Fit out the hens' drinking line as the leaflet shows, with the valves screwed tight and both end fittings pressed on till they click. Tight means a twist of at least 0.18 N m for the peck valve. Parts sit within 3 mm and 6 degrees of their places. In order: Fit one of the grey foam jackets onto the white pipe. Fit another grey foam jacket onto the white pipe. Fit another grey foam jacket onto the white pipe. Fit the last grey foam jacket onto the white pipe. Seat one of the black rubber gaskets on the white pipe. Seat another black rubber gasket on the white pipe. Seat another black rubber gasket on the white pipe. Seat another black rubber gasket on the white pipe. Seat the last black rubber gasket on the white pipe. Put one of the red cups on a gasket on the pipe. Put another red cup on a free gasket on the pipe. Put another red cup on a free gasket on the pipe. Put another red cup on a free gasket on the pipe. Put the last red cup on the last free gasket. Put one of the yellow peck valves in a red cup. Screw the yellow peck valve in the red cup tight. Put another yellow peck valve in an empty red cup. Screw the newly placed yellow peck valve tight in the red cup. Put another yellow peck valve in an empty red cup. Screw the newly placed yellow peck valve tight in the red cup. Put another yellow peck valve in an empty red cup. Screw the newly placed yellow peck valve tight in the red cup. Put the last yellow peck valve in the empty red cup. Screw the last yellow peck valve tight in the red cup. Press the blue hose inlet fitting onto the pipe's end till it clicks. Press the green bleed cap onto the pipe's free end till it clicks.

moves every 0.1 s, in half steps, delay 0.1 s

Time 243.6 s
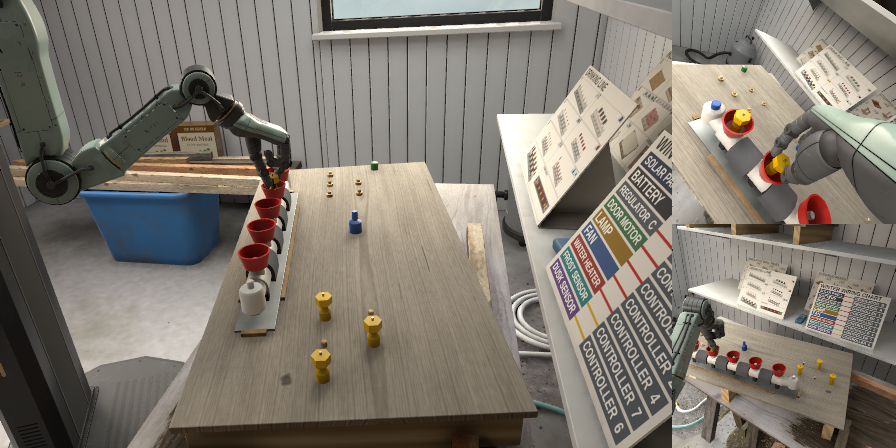C526 R461602530502600500596498529000t503542649i535567650m508554584r487550575e357583498

Rt510505499i496496498
Rt511505498i495496497
Rt511505498i494496497
Rt512506498i494495497
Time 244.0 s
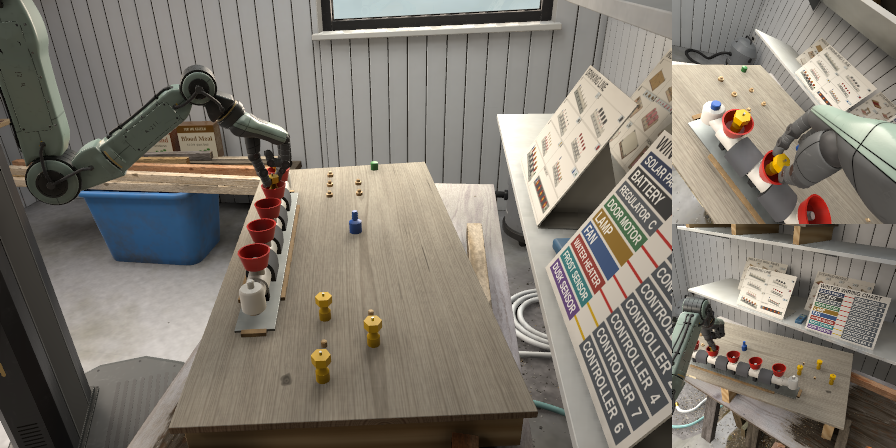C526 R461602530503600500596498529004t507539649i531570650m508554584r487550575e357583498

Rt511508498i494495498
Rt511509498i495494498
hold
Rt504499500i498502500
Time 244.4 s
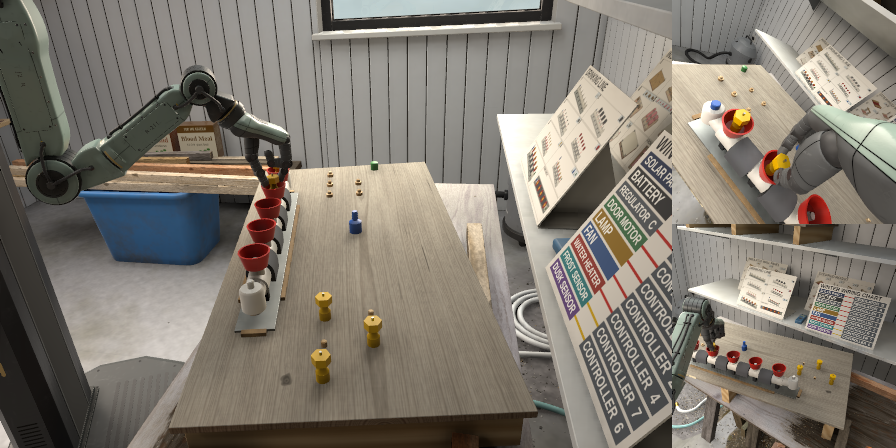C526 R461602530503600500596498529010t515535649i523574650m508554584r487550575e357583498

Rt502496499i499505500
Rt500497499i501504500
Rt494499500i507502500
Rt487504500i512497500
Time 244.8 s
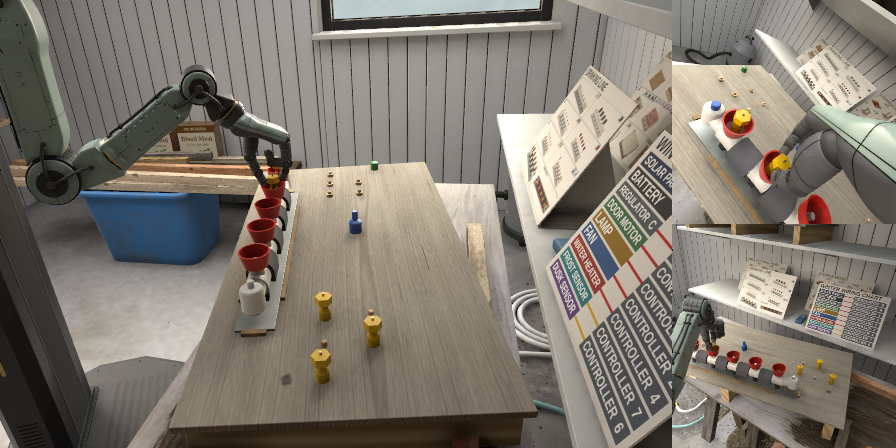C526 R461602530503600500596497529015t518532648i521578650m508554584r487550575e357583498

Rt485508500i514493500
Rt490509500i510491500
Rt498509500i503492499
Rt505509499i496491498
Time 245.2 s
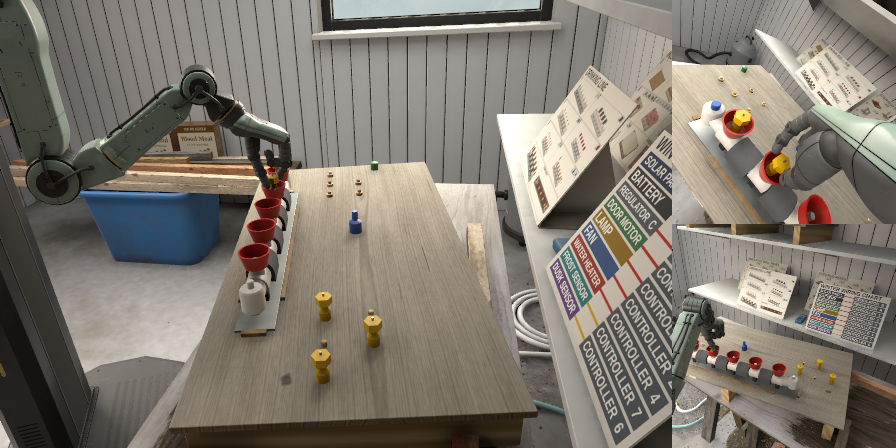C526 R461602530503600500596498529006t502538649i537572650m508554584r487550575e357583498

Rt508510499i494491498
Rt509506500i496495499
Ri496496499
Rt509505499
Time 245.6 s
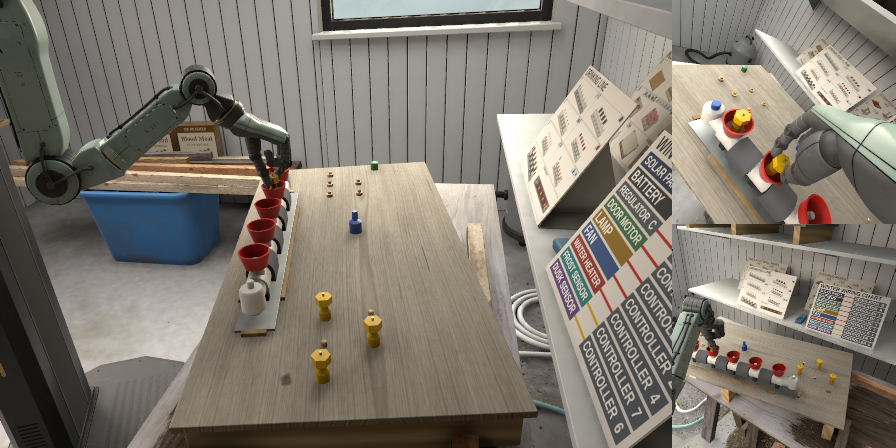C526 R461602530503600500596497529000t504542649i535567650m508554584r487550575e357583498

Rt510505499i495496498
Rt511506498i494497497
Rt512506498i494496497
Rt512507498i494495498
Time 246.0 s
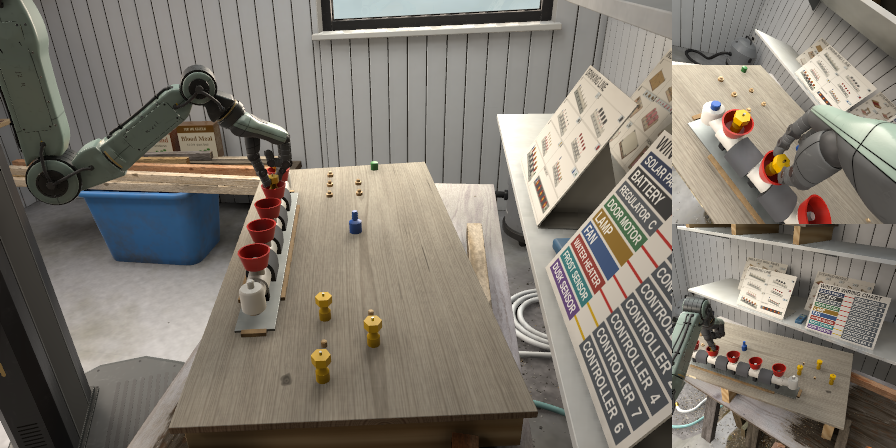C526 R461602530503600500596497529005t508538649i530570650m508554584r487550575e357583498

Rt511508498i495494498
Rt510509498i496493498
Rt504500500i497501500
Rt503498500i499504500
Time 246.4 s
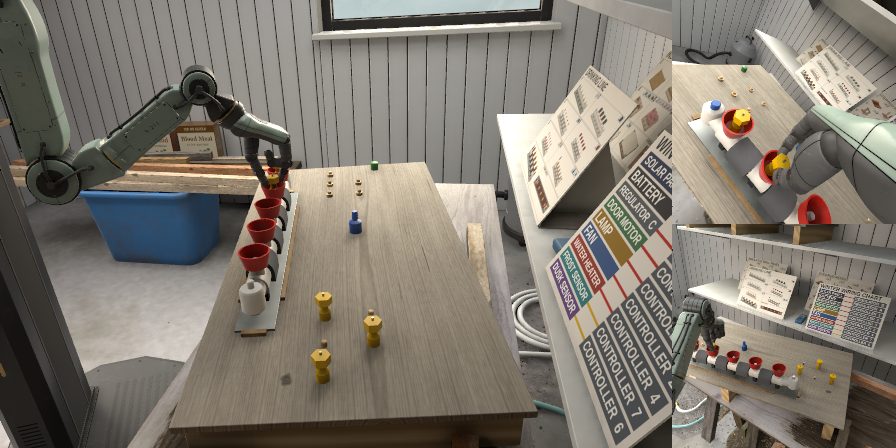C526 R461602530503600500596497529010t516535649i522574650m508554584r487550575e357583498

Rt501497499i500505499
Rt497498499i504503499
Rt490502500i510499500
R500502500t485506500i514494500
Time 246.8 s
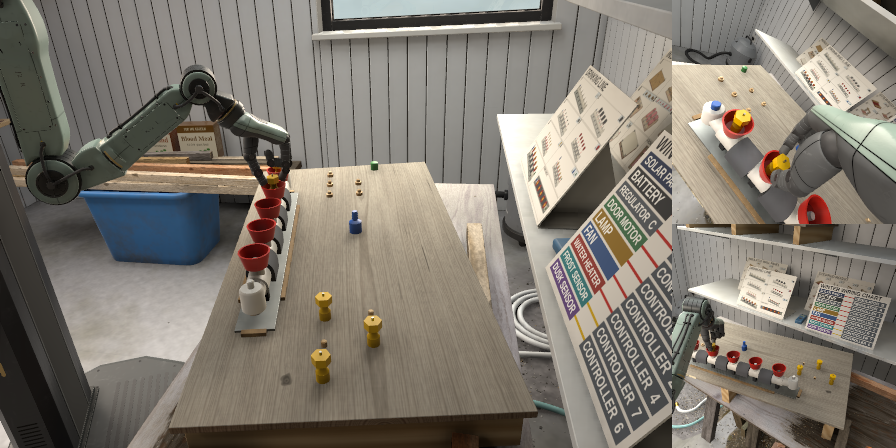C526 R461602530503600500596497529015t517532649i523578649m508554584r487550575e357583498

Rt486509500i512492500
Rt494509500i505492500
Rt503509500i499492499
Rt508510499i495491498
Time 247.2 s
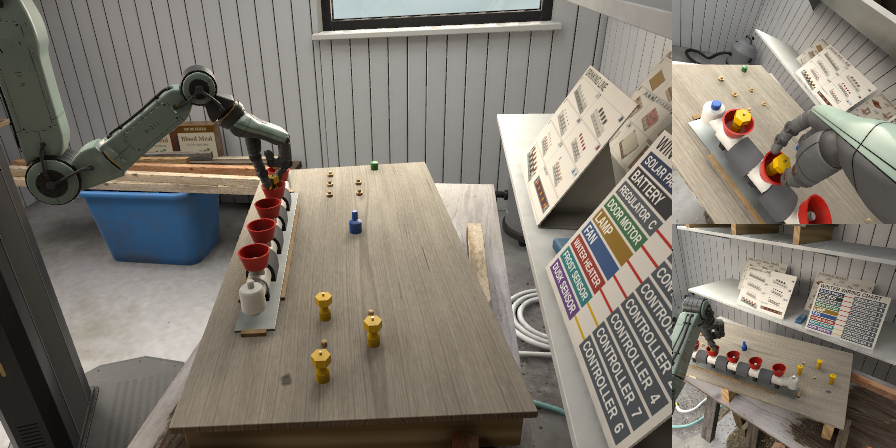C526 R461602530502600500596498529004t501540649i538571650m508554584r487550575e357583498

Rt509507500i495493499
Rt509506500i496495499
Rt509505499i496496498
Rt510505499i496496498
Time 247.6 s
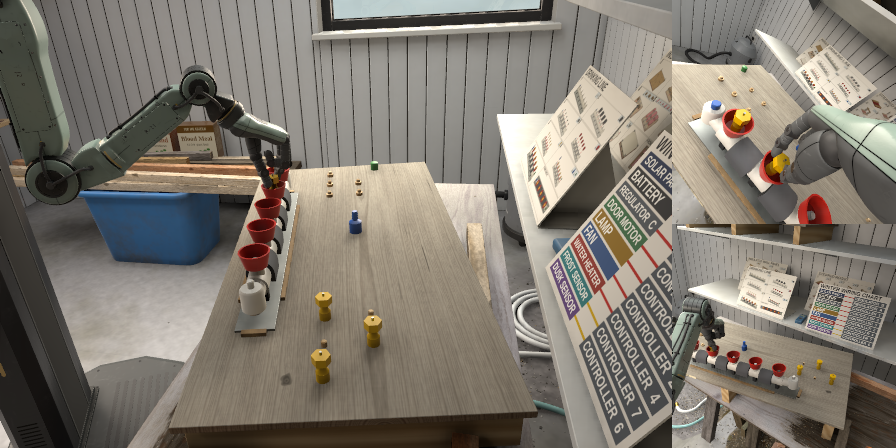C526 R461602530503600500596497529000t504541649i534567650m508554584r487550575e357583498

Rt511505498i495496497
Rt511506498i493496497
Rt512507498i493496497
Rt511508498i494494498
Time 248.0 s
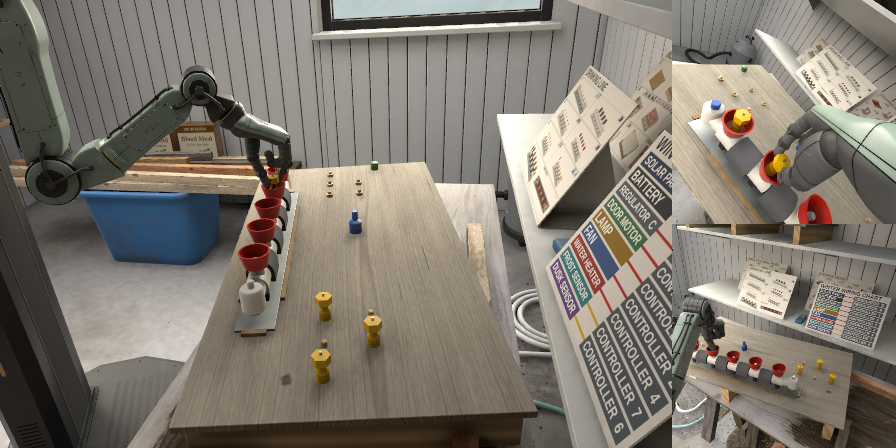C526 R461602530502600500596498529006t509537649i529571650m508554584r487550575e357583498

Rt510509498i496493498
Rt506500500i497501500
Rt504498500i499503500
Rt502497500i500505500
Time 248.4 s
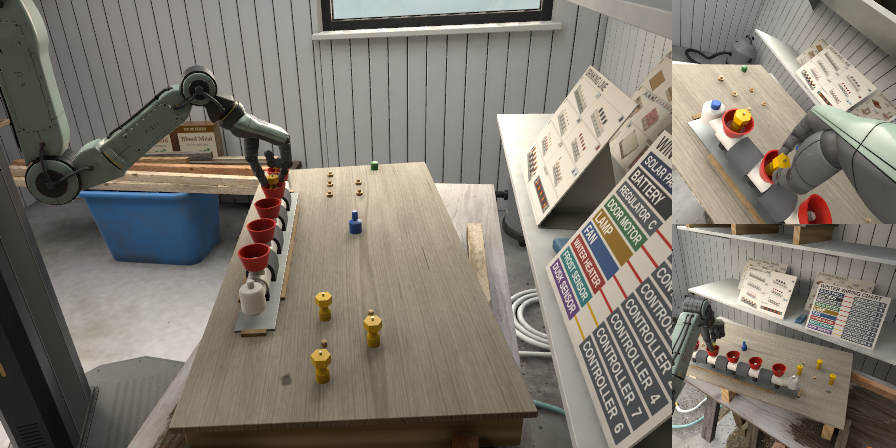C526 R461602530503600500596497529011t516534649i521575650m508554584r487550575e357583498

Rt499498500i502503500
Rt493500500i508500500
Rt487504500i513495500
Rt485508500i514492500
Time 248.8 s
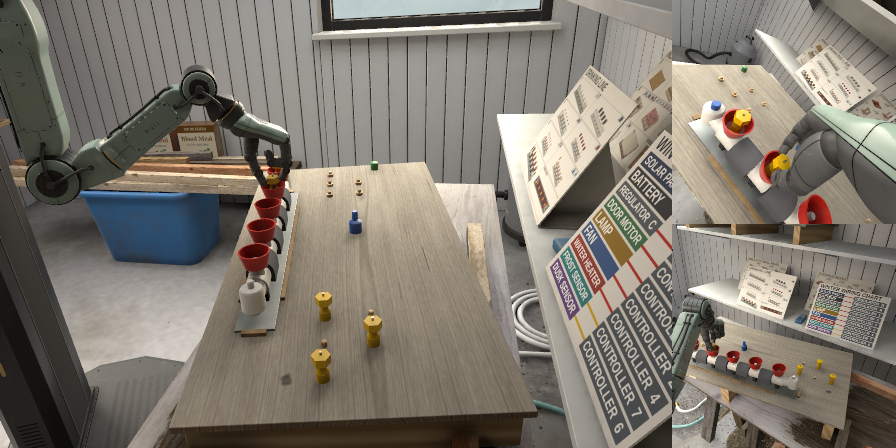C526 R461602530503600500596498529015t516532649i525578650m508554584r487550575e357583498

Rt490509499i508492499
Rt499510499i501492499
Rt506509499i496491498
Rt508510499i494491498
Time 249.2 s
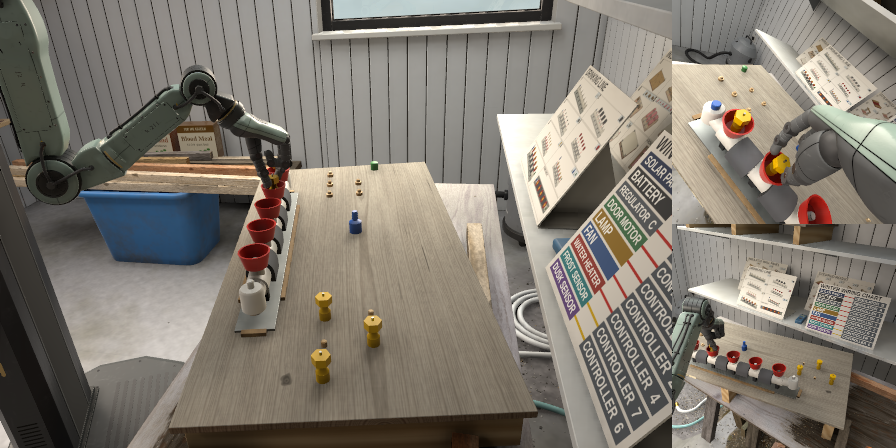C526 R461602530502600500596498529001t501541649i538569649m508554584r487550575e357583498

Rt509506500i496495499
Ri496496499
Rt510505499i496496498
Rt510505499i494497498
